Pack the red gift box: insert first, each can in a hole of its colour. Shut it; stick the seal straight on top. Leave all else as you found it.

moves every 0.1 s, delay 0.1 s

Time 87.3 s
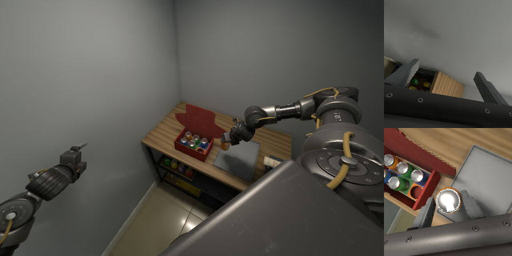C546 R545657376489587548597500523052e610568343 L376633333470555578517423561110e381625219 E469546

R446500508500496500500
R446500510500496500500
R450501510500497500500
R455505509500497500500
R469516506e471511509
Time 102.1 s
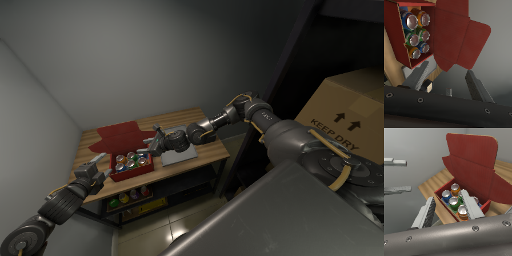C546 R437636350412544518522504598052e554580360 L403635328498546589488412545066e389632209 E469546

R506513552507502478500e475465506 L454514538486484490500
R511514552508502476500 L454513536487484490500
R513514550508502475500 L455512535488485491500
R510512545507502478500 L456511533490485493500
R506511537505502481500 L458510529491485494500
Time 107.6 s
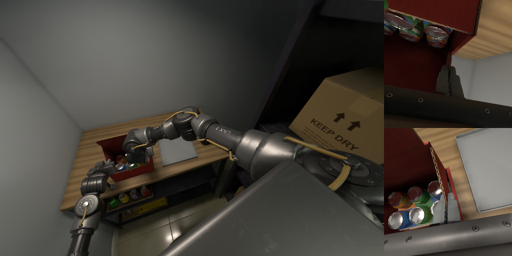C546 R430669362481576562596502527002e497587338 L383668347467548581407501462002e417642226 E469546

R501515495510500503500 L502515496510501503500
R501513496508500502500 L502513497508501503500
hold
R500504499500499499500
L501503500
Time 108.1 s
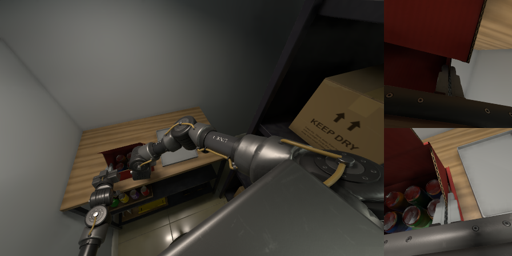C546 R431675361476561576596503528002e496594334 L384674345465529589407503463002e421644221 E469546

hold
R500500500500500500500
hold
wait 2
R499500500500500500520
hold
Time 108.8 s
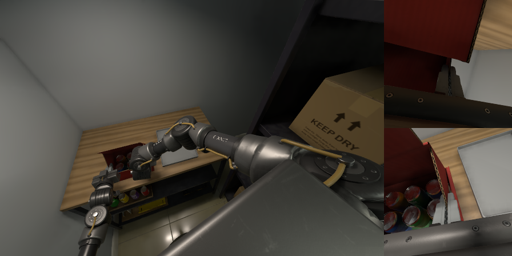C546 R431675361476561576596503528002e496593334 L384674344465529589407503463002e421644221 E469546

hold
hold
R501500500
R503496493499500499500
R506490484499500498540
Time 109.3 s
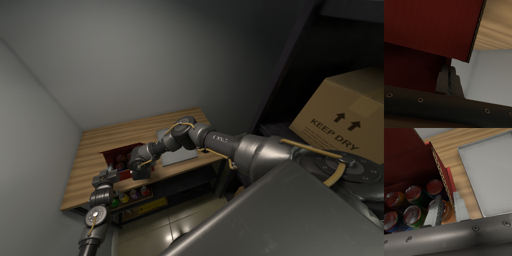C546 R431674360476561576596504528022e496594334 L384674345465530589407503463002e421644221 E469546

R510482483498497497540
R513476489498494496540
R519470506495488492530
R526467523493481487500
R527464533491477483500
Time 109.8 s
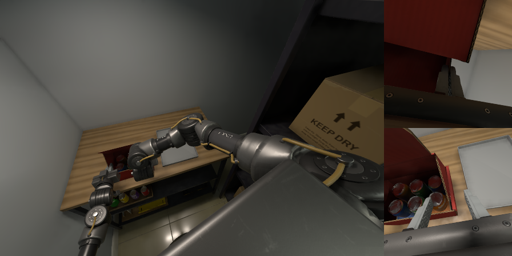C546 R439662357473568568591496541075e508586346 L384674345465530589407503463002e421644222 E469546

R523463533490475482500
R510458528489474482500
R496454523489474483500
R482453517490475483500
R473455513490476483500
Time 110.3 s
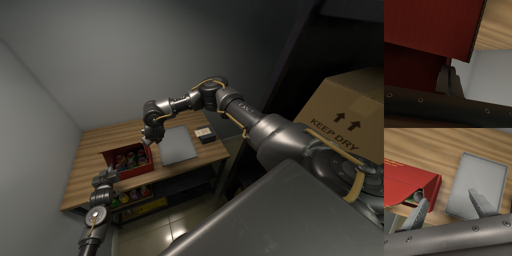C546 R444641371472587541560482578080e518559357 L383674344465530589407503463002e420644221 E469546

R458470500492480486500
R445487488494486490500
R446501481497491494500
R454506480498494497500
R470511479499497498500
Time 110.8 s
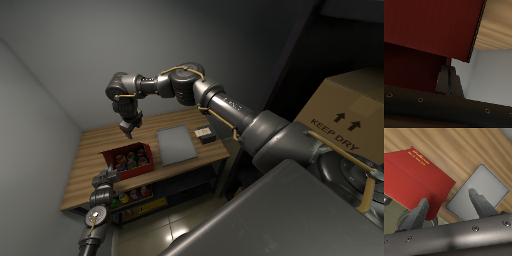C546 R423630368481595524532483593080e495552343 L384674344465530589407503463002e421644221 E469546

R483514477
R493519477
R498523479
R501529483
R501533488
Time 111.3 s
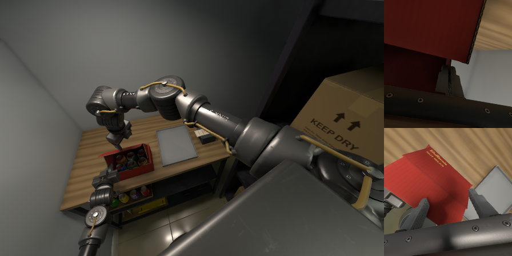C546 R414640356482596523529483594079e484559334 L384674344465530589407503463002e421644221 E469546

R500535496
R498535504500500500500
R496530509
R495523512499500500500 L501501501499500500514
R497514509
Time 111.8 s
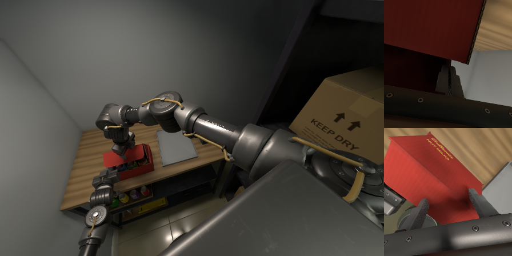C546 R413656356482596522529484594080e481569329 L384674344465530589407503463002e421644221 E469546

R498507505
R499503503501501500500
R500502502 L500500500
L502498493
L506495484
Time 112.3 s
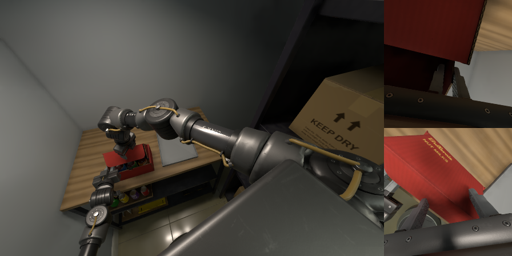C546 R413658357482596521529485595080e480571327 L384674344465531589407502463017e421645220 E469546

L507492474
L505490468
R501507501505501502500 L492492470
R501513500509501506500 L476495477
R502518499512500509500 L472498485
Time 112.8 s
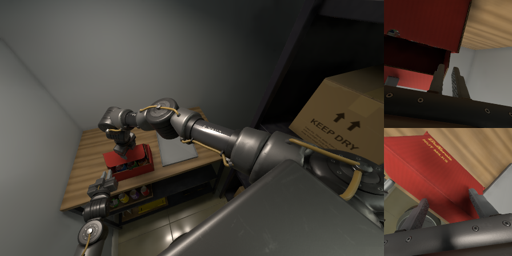C546 R412659357481595523529483594081e481571329 L385670332465531588407502463016e421647208 E469546

R502519498513500511500 L479500491500501500528
R503516496512501510500 L488500496
R504511496510501508500
R503507497506501505497
R503504499502501502509 L500500500
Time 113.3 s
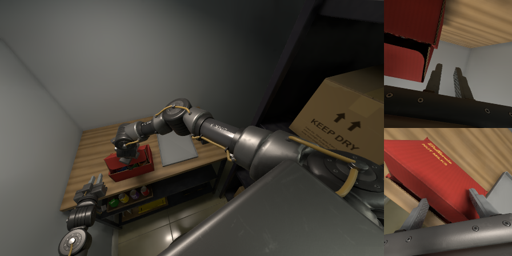C546 R414666354465584542533468589081e492578337 L376670326466531589407502464039e415645203 E469546

hold
hold
R501501502
hold
hold
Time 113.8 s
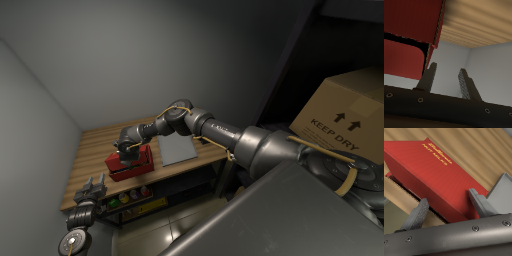C546 R414667354464583543533468589081e492578337 L376670326466531589407502463044e415645203 E469546

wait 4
L501500501
hold
L500501501
hold
R501503501502501501500
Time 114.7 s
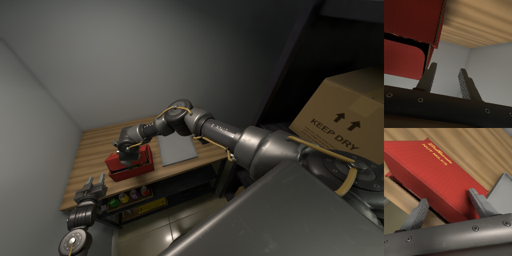C546 R414667354465583543533468589081e492578337 L376670326466531589407502463044e415645203 E469546

R502506500504501503500
R502509497505501504500
R501510495504501503500
R500511491499501500500 L500500501
R500511485493501495500
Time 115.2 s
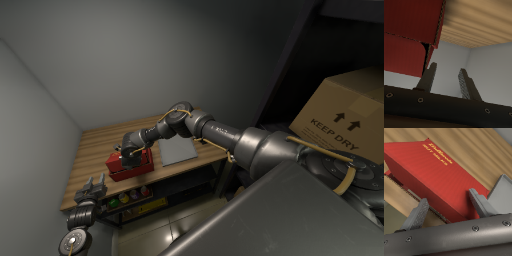C546 R414669353461578548535464586081e492581337 L376670326466531589407502463044e415645203 E469546

R500512480490500492500
R502516480490500493500
R503518484493500495500
R504517491
R502514495
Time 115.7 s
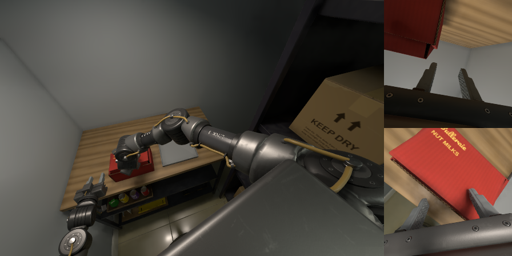C546 R415676345470588538532472591081e489584332 L377670327466531589407502463044e415645203 E469546

R501512498
R500508499
R500504500
hold
hold
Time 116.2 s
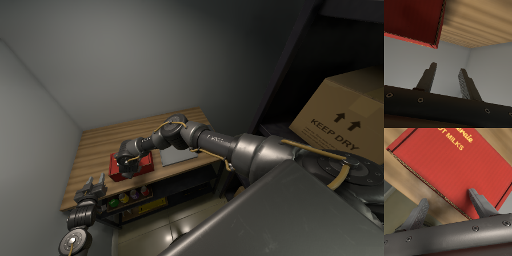C546 R415682343470588537532472591081e488588329 L376670326466531589407502463044e415645203 E469546

R500492500
R500482500
R500473501
R500471500
R500474500
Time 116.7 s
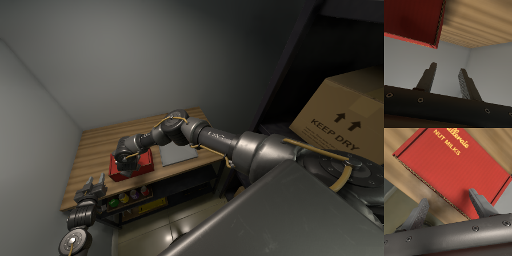C546 R415675343470588537532473591080e489583332 L376670326466531589407502463044e415645203 E469546

R501481501
R505487503499501499500
R509490505499502500500
R514489507500503500500
R517488509500503500500
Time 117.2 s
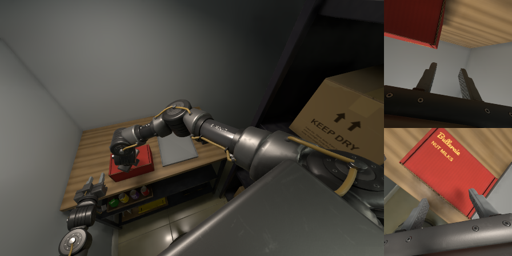C546 R418665345471588537533473590080e492576338 L377670326466531589407502463044e415645203 E469546

R515490508500502500500
R511493505500502500500
R505496502
hold
hold
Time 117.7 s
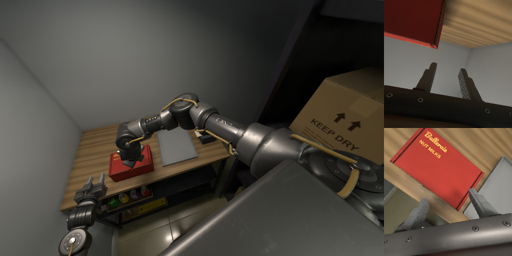C546 R424661347472588538537473589080e496574341 L376670326466531589407502463044e415645203 E469546

hold
E502500
E515500
E541500
E573500
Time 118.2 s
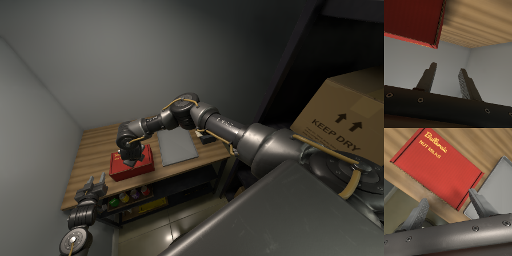C546 R427661350473588539539473588080e499574341 L380670330469531590406502466044e414645205 E471546

E604500
E629500
E645500
E650500
E643500
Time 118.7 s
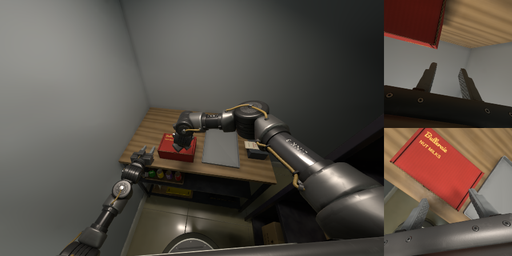C546 R498661370497588547578473556080e555574326 L447670377518531593402502519044e413645252 E501546

E624500
E596500
E562500
hold
hold
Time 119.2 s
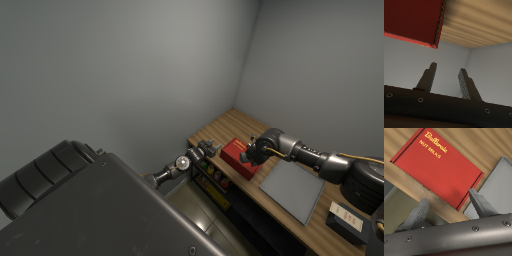C546 R583661343526588539596473497080e602574273 L546670380571531563433502574044e444645300 E539546

hold
hold
hold
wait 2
B500500496
B499500488
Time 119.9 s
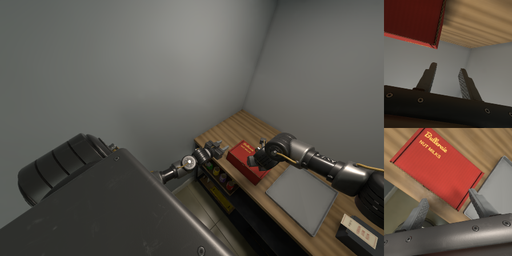C546 R586661341527588539596473494080e603574270 L550670378573531561435502576044e446645302 E540546

B499500476
R501500498 L501499499 B499500464
R502500498 L502499498 B498500453
B497500444
R501500499 B497500437
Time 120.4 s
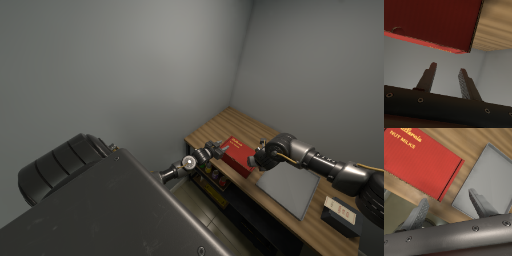C546 R586661340527588539596473494080e602574272 L551670378573531561435502576044e444645300 E540546

L501500499 B497500431
R500499499 B497500426
B497500424
R501500499 B496500422
B496500422
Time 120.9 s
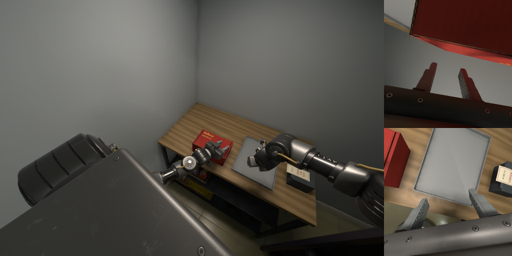C546 R586661340527588539596473494080e604574270 L551670378573531561435502576044e446645301 E540546

B496500425
R499499500 B497500428
B497500432
B497500440
B498500449
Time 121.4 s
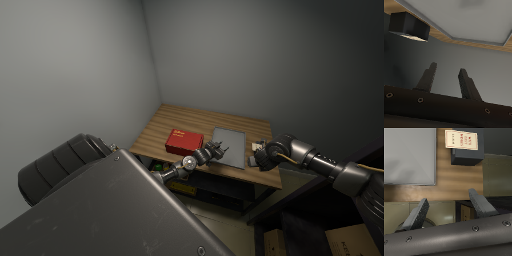C546 R586661340527588539596473494080e603574273 L551670378573531561435502576044e445645301 E540546

L499499500 B498500459
L498499500 B499500469
R498500501 B499500481
L498500501 B499500492
R498500502
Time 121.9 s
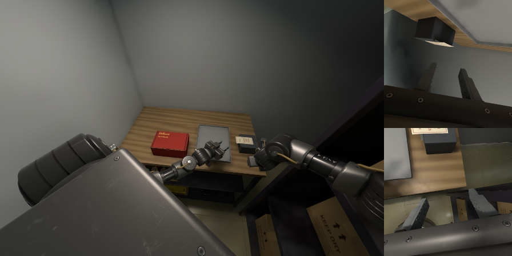C546 R586661340527588539596473494080e603574270 L550670378573531561435502576044e446645302 E540546

hold
hold
R501500499 L500500500
hold
hold
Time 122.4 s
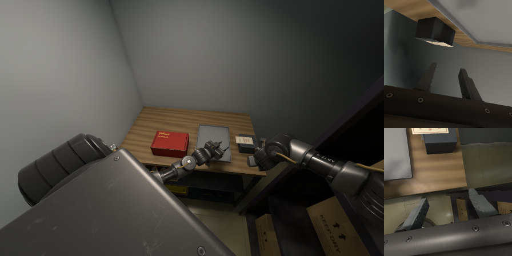C546 R586661341527588539596473494080e603574270 L550670378573531561435502576044e446645302 E540546

hold
L501500501503502502492
L503501502507503505500
L506502504511505510500
L508503505515508513500
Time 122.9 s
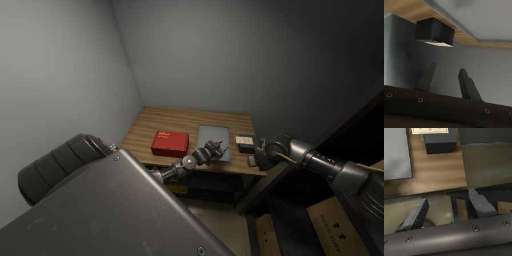C546 R586661340527588539596473494080e603574270 L552670379573531561439490579044e447644304 E540546

L508503505518510516500
L508503505520510517500
L508502505521510518500
L509503505521511518500
L509503505521511519500
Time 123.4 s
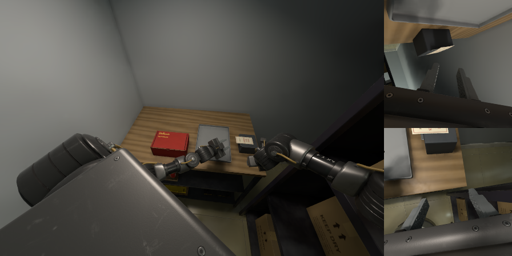C546 R586661340527588539596473494080e603574270 L556672382574532558464445576036e448641314 E540546

L508503505521511519500
L508503505520511519500
L508504506520510519500
L510504506520510519500
L510504507520511519500
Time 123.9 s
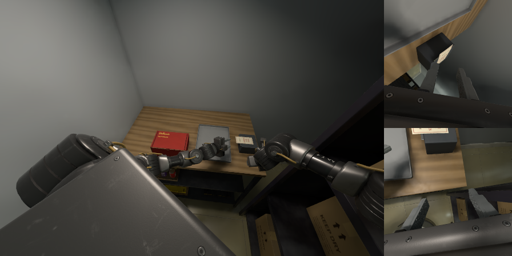C546 R586661340527588539596473494080e603574270 L561674385573537557503414552036e451636324 E540546

L511505509520511519500
L512506510520511519500
L514506510519511519500
L515506512519511519500
L515506512517510517500
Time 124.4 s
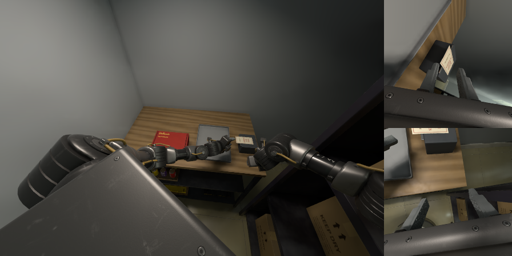C546 R586661340527588539596473494080e603574270 L568677391571542556542410514036e460630332 E540546

L514505511514508514500
L510504508511506510500
L507502505507504507500
L503501503
hold
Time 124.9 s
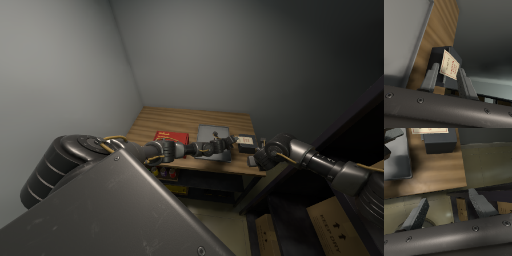C546 R586661340527588539596473494080e603574270 L573679395570544557557418494036e468626336 E540546

L499500500500500500500
hold
L501501500
L505504503
L510506508500499500500
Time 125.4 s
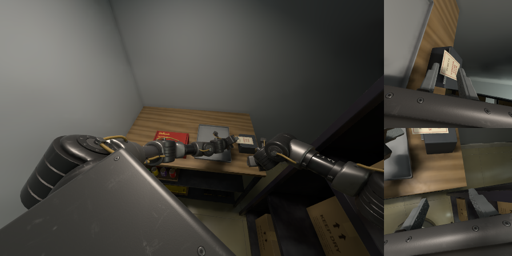C546 R586661340527588539596473494080e603574270 L573680396570544557557418493036e470626336 E540546

L513507510
L513508510
L512508509
L509505508
L505502504
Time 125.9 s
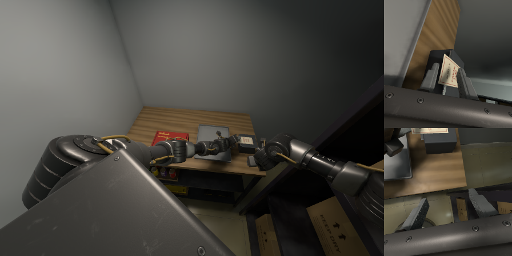C546 R586661340527588539596473494080e603574270 L579684400569544557557418494036e480624334 E540546

L501501501500500500464
hold
hold
hold
hold
